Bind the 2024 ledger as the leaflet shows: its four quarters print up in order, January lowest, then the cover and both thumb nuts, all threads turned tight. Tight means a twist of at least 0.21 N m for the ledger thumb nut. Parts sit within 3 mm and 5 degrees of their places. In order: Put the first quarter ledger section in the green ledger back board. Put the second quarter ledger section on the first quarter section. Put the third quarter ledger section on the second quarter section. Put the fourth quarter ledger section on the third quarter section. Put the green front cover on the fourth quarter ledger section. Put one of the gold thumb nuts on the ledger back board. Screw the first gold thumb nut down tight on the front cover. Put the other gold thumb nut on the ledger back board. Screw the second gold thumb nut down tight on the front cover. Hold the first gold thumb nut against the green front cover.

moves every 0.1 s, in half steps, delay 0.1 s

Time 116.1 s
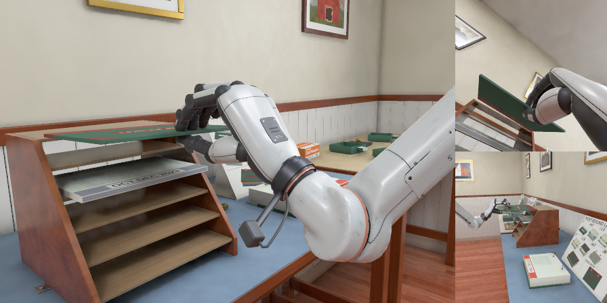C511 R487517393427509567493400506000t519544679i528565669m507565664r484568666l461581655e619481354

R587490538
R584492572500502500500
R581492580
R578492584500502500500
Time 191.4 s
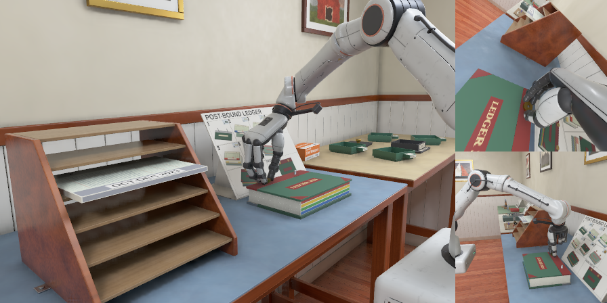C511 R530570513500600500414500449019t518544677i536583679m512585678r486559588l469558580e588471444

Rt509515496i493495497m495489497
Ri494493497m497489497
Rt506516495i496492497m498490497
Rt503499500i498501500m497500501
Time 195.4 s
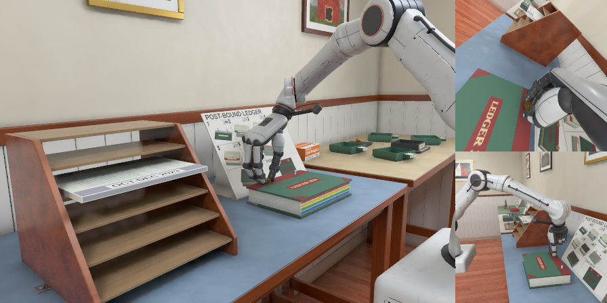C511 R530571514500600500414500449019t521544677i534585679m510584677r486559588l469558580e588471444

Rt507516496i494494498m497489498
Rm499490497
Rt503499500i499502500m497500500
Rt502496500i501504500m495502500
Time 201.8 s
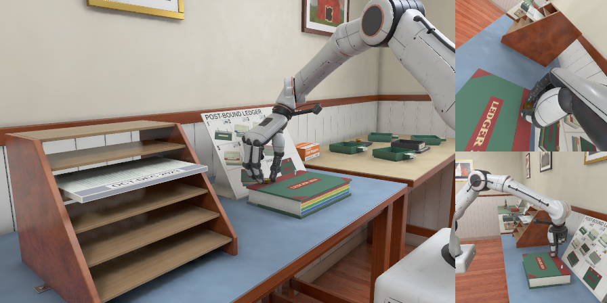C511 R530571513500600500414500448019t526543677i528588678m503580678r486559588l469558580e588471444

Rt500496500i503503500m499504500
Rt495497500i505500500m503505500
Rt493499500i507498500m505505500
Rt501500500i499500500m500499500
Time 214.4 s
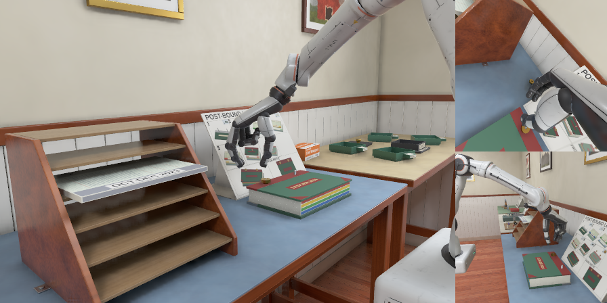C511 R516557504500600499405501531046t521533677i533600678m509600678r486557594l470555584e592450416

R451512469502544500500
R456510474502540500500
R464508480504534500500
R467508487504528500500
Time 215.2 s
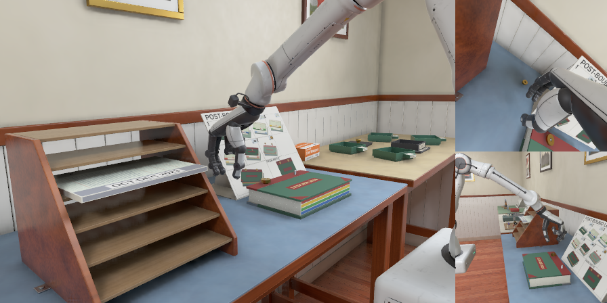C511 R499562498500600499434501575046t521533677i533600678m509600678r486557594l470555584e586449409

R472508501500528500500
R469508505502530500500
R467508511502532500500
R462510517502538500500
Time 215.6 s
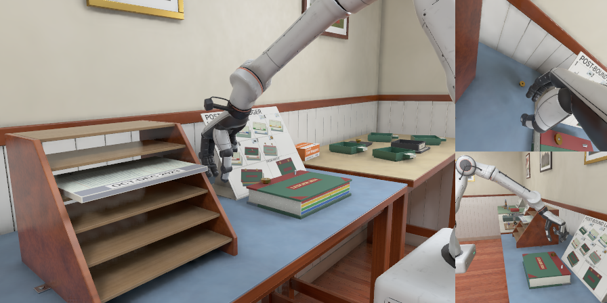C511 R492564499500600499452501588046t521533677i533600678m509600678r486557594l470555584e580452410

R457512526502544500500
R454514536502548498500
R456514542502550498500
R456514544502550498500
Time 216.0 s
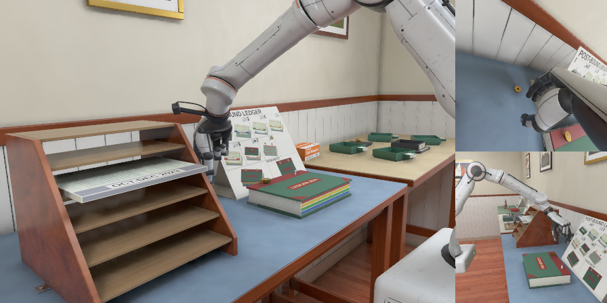C511 R482567507500600499486501599046t521533677i533600678m509600678r486557594l470555584e567461416

R457514546502548500500
R458514544502546500500
R462514541500542498500
R469512531500534498500
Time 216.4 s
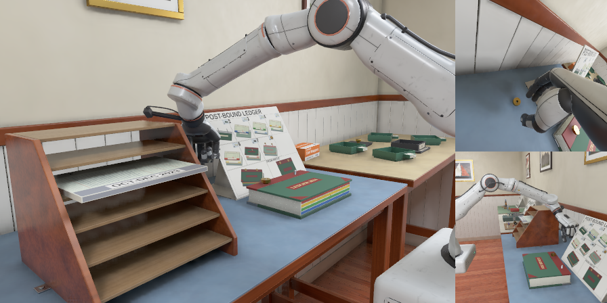C511 R474569515500600500517500599046t521533677i533600678m509600678r486557594l470555584e555473422

R478510524502526500500
R489504513502516500500
hold
R502498500
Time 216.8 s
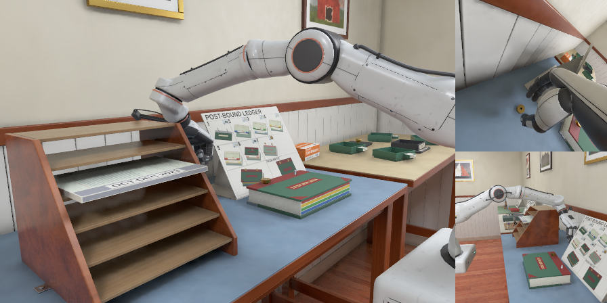C511 R470571520501600500533500594046t521533677i533600678m509600678r486557594l470555584e546489427

hold
R502500500
hold
R502502500t500503500i500498500m500497500
R502516502t500504500i500499500m500498500
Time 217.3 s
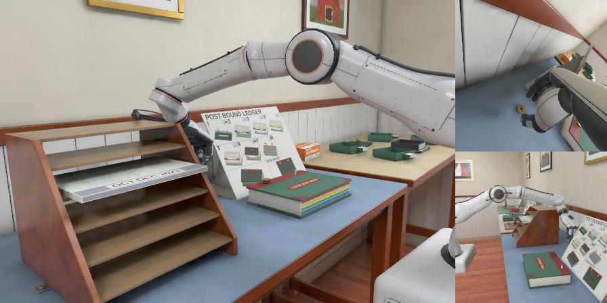C511 R470571520501600500533500594046t521533677i533600678m509600678r486557594l470555584e546489427

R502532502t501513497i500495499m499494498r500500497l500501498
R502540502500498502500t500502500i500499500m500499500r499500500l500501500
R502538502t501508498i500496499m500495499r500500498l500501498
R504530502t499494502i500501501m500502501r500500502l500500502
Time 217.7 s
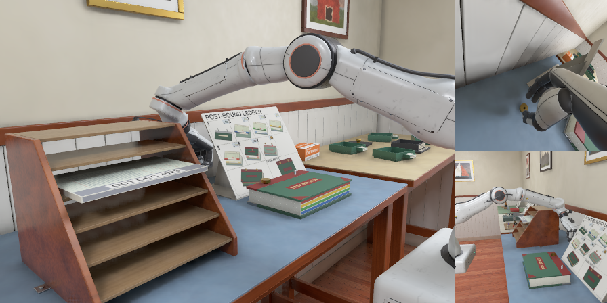C511 R469577520501600500533500595033t522542675i533596677m509596677r486557592l470556583e545491428

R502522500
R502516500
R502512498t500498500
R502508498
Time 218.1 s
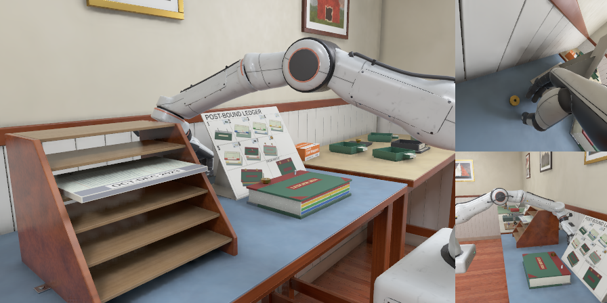C511 R469584521500600500532500595040t521536677i533597678m509597678r486557594l470556585e545493429

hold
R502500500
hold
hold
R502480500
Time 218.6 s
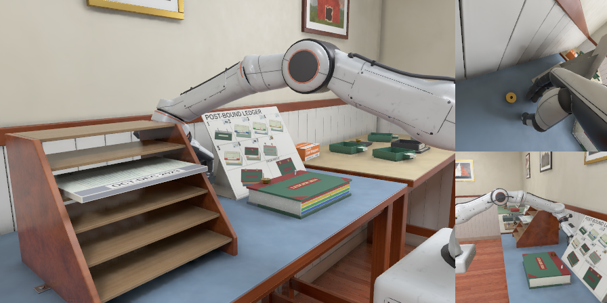C511 R469584521500600500532500595040t521536676i533597678m509597678r486557594l470556585e545493429

R500462500500498500500
R488454503500486500500
R476462504500472500500
R465476507500462500500
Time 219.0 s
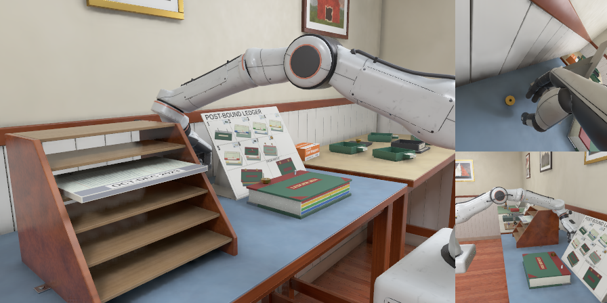C511 R467578521500600500525500597040t521536676i533597678m509597678r486557594l470556585e545491428

R459484506500456500500
R459490506502458502500
R463490507502462502500
R473492506502472502500
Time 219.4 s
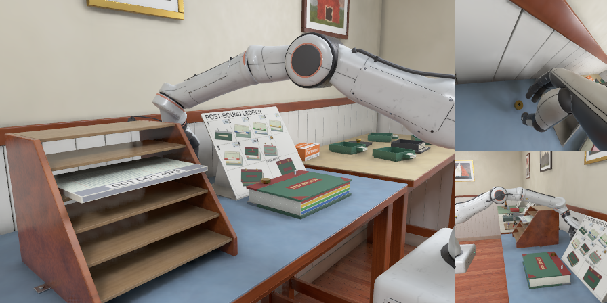C511 R459575523501600500494500600040t521536676i533597678m509597678r486557594l470556585e546491429

R482494504502480504500
R492496501500488504500
hold
hold
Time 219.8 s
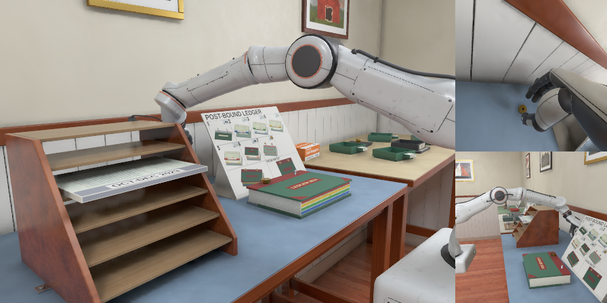C511 R455574523501600500481500598040t521536676i533597678m509597678r486557594l470556585e547491430

hold
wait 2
R504498500
hold
hold
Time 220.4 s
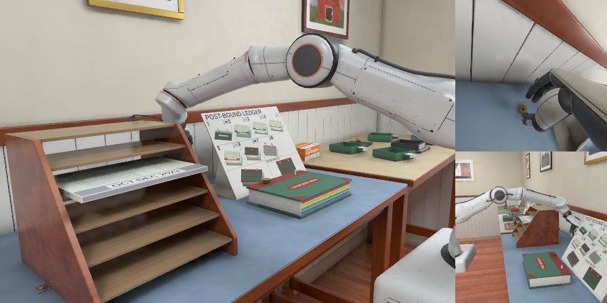C511 R455574523500600500481500598040t521536676i533597678m509597678r486557594l470556585e547491430

hold
R502514498
R502532498
R504536498
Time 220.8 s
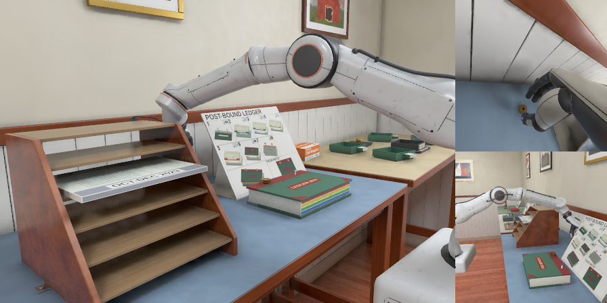C511 R455577523500600500481500598040t521536676i533597678m509597678r486557594l470556585e547491430

R504528498
R502520498
R502516498
R502510498
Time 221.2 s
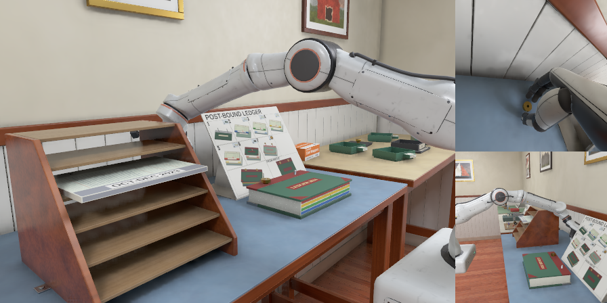C511 R455583523500600500481500598040t521536676i533597678m509597678r486557594l470556585e546493430

R502506500
hold
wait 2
R504500498
hold
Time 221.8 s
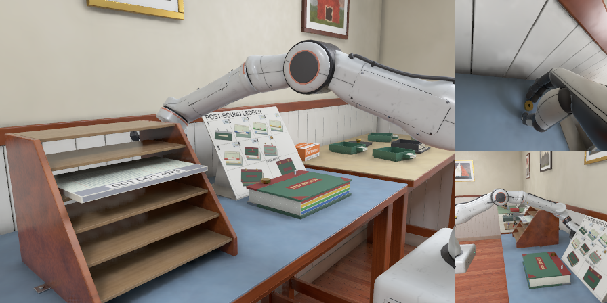C511 R455584523500600500481500598040t521536676i533597678m509597678r486557594l470556585e546494431

R502500500
R502500500
hold
hold
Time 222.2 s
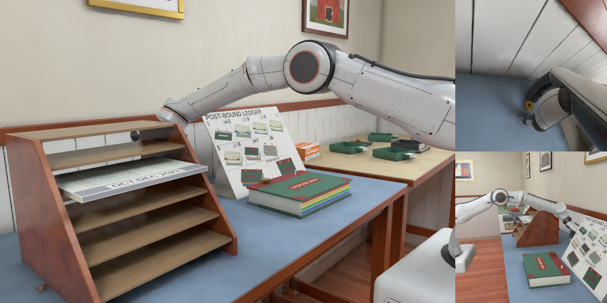C511 R455585523500600500481500598040t521536676i533597678m509597678r486557594l470556585e546494431

Rt500502500i500497500m500498500
R502500500500498500500t500505500i500495500m500496500
Ri500495500m500496500
Rt500505500i500495500m500496500
Rt500504500i500495500m500496500
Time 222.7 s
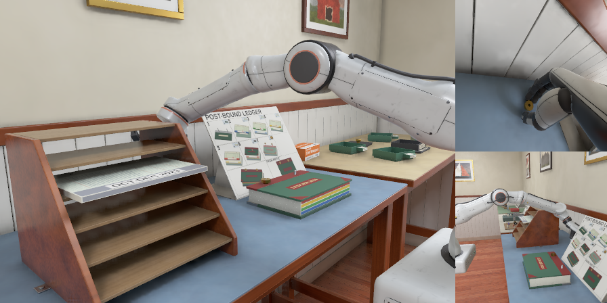C511 R455585523500600500480500598032t521539677i533592678m509593678r486557594l470556585e546494431

Rt500505500i500495500m500496500
Rt500505500i500494500m500496500
R502502500502502500500t500505500i500494500m500496500
Rt500506500i500494500m500496501
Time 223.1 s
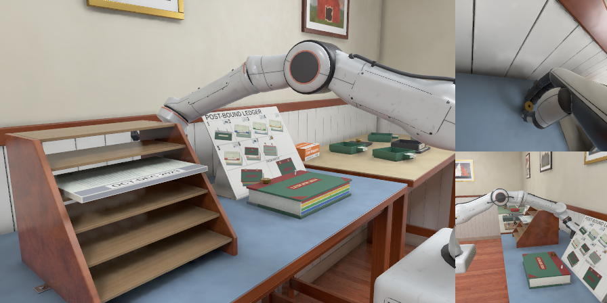C511 R455584523500600500480500598024t521542677i534586678m509589678r486557594l470556585e546494431

R502502498500498500500t500502499i500500499m500495500
Rt501506498i500497499m500499499r500500499
R504502500t501511497i499494498m500497498r500500496l501500497
Rt501517496i499491498m500495497
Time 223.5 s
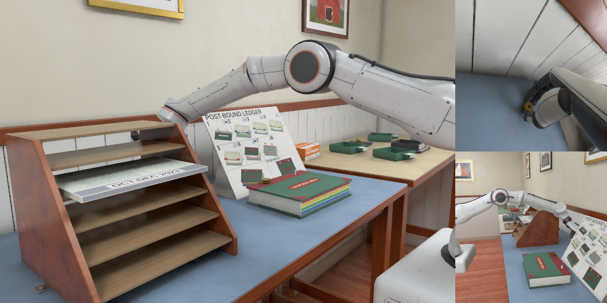C511 R455585523500600500480500598022t521543677i534584678m509587678r486557594l470556585e546494431

Rt501517495i498492497m500494497r500500496l501501496
R502498500t501516496i498492497m500493497r500500496l501501496
R502486498r500500496
R502468498r500501496l501501497
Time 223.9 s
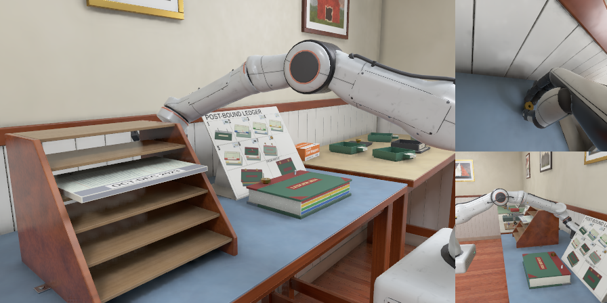C511 R455585523500600500480500598019t521545677i534584678m509587678r486557588l470557580e546494431

R502442500t502516496r500501496l500501497
R506426497
R515416485500498500500r499501496l500501497
R529408471500494500500
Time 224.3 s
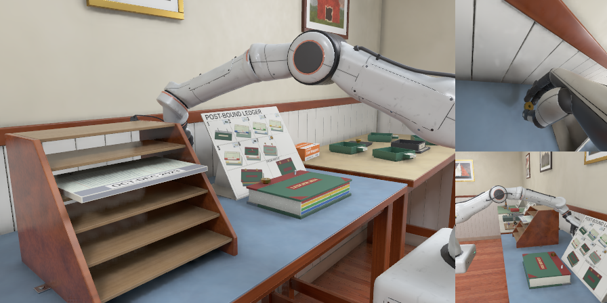C511 R456570522500600500479500598019t521545677i534583678m509587678r486558584l470558576e549486428

R543412454500492500500r500501497l500501497
R556418443500490500500r500502498
R558424439498488498500
R560426439498488498500
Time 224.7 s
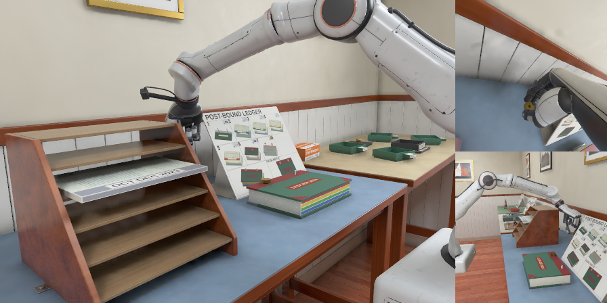C511 R465554512499600501473499596019t521545677i534583678m509587678r486560581l469559573e558470421

R564426440498486498500r499502499l500500499
R570426444498484498500
R579432455496478498500
R589444468496472498500
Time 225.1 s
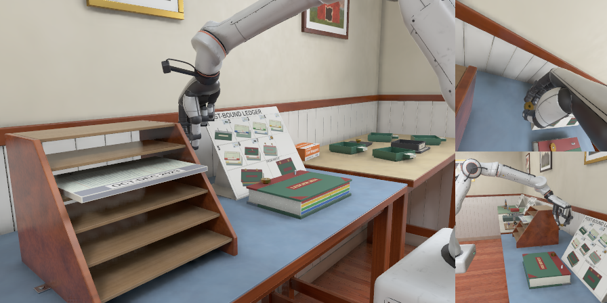C511 R479538500499600502462498593019t521545677i534583678m509587678r485561580l469559572e574454409

R591464489498466498500
R588482506498464500500
R584498522496464498500
R577508531498466498500
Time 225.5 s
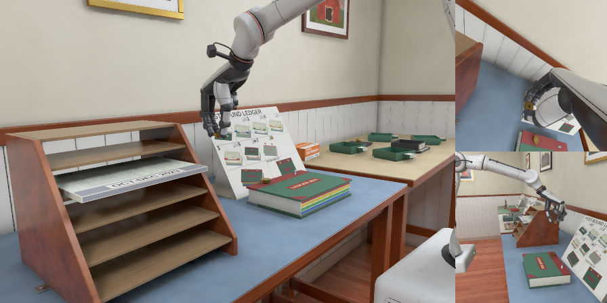C511 R497532498500600501440499580019t521545677i534583678m509587678r485561580l469559572e590446401

R571518539498466500500
R568524543498466500500
R568526547498468500500
R568528549500468500500
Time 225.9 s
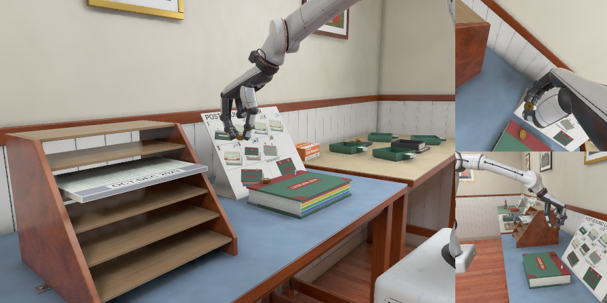C511 R512536506501600501421500562019t521545677i534583678m509587678r485561580l469559572e595445404

R571530553500464500500
R575534555500462500500
R583538560500458500500
R587540560500456500500
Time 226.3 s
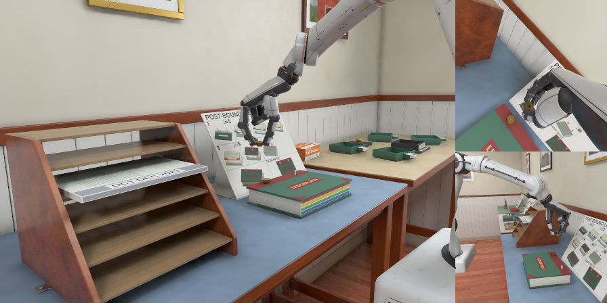C511 R527543517500600501407500538019t521545677i534583678m509587678r485561580l469559572e596449415

R588540563498454500500
R587538560498456500500
R583538558500458498500
R577534554500460498500
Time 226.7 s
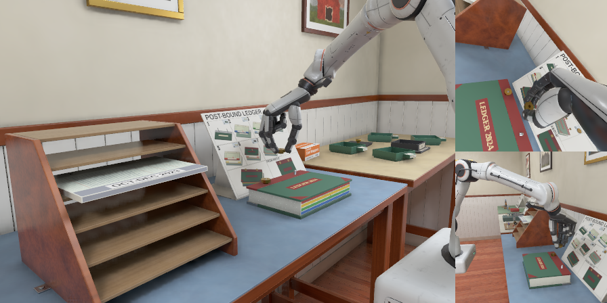C511 R548553532499600501400499500019t521545677i534583678m509587678r485561580l469559572e600463439

R560528542498468498500
R545522530498478498500t503516496m499492497
R527512517500486496500
hold
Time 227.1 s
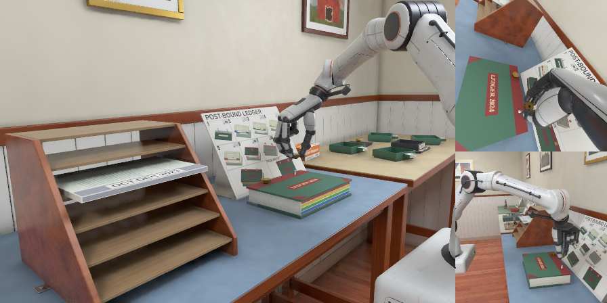C511 R558558540499600500402499483019t521545677i534583678m509587677r485561580l469559572e602473449

R500498498500500498500
hold
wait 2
R498498498
R496498496
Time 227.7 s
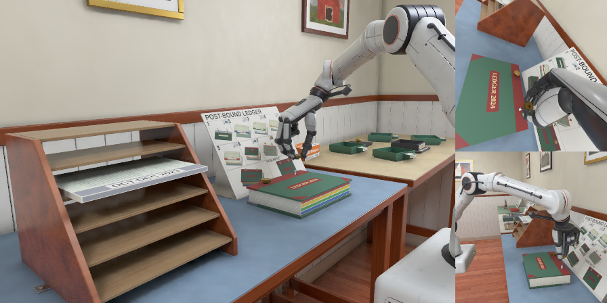C511 R559558540500600500402500482019t522545677i534584678m508586677r485561580l469559572e602474450

hold
hold
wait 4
R500500498
R498504498
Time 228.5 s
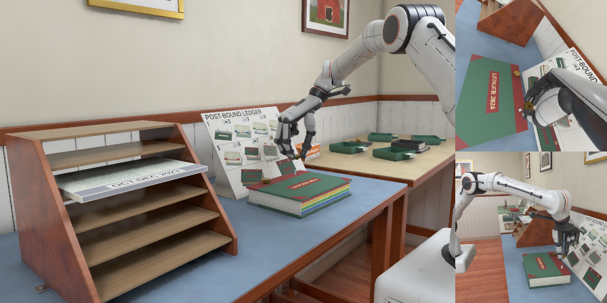C511 R558558540500600500402500482019t522545677i534584678m508586677r485561580l469559572e602474450

R498508498t501516496
R498508498
R500508496
R498510496
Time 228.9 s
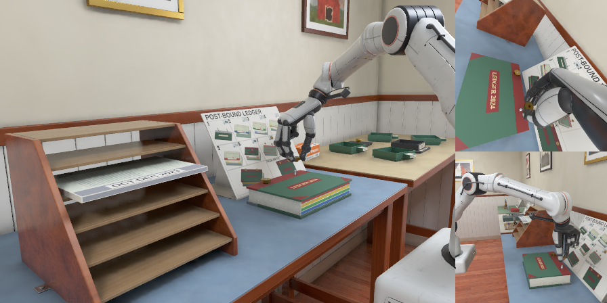C511 R558560540500600500402500482019t521545677i534584678m508586677r485561580l469559572e602475450

R498510498
R498508498
R500508498
R498508496
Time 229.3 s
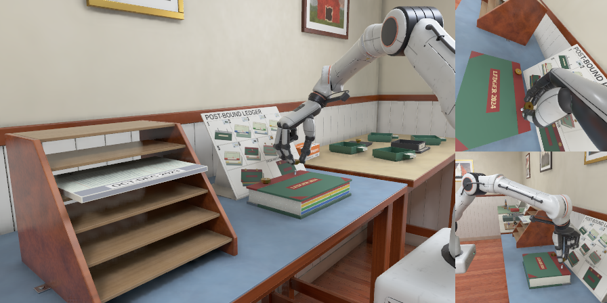C511 R557563540500600500402500482019t521545677i534584678m508586677r485561580l469559572e602475451

R498510496
R498508498
R500510498
R500510498
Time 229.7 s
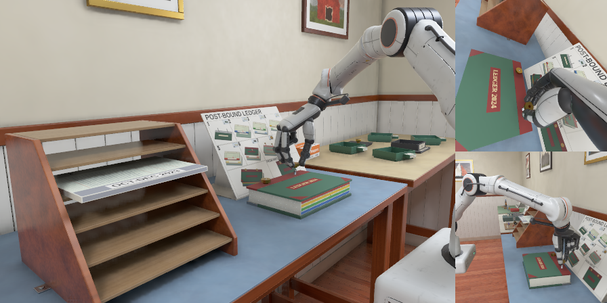C511 R557565540500600500402500482019t521545677i534584678m508586677r485561580l469559572e601475451

R502508498
R500506498
R500504498
R500504498
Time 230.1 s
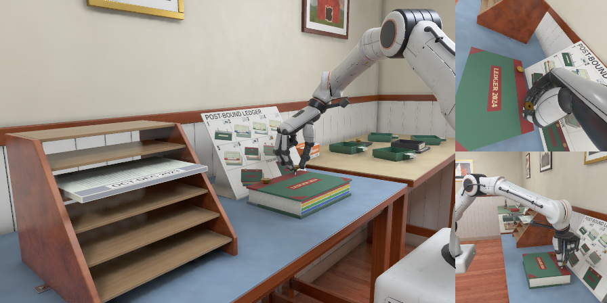C511 R557567539500600500402500482019t521545677i534584678m508586677r485561580l469559572e601476452

R500504498
R500508498
R500508498
R500506498
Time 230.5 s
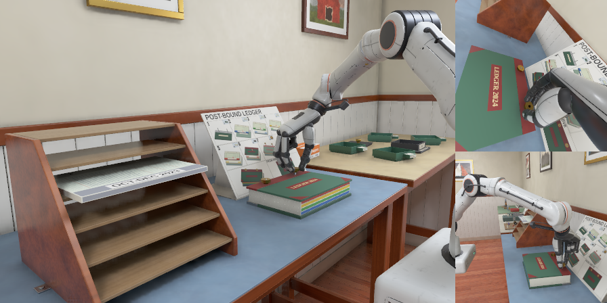C511 R557569539500600500402500482019t521545677i534584678m508586677r485561580l469559572e601477452

R500502498t500516495
hold
R500498498
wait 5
Rt500509498i499496499m500496499r500500501l500500501
Rt500497500i503502500m498503500r500499502l500499502
Rt500495500i504503500m498504500r500499503l501499503
Rt497496500i505501500m501505500r500499503l501499503
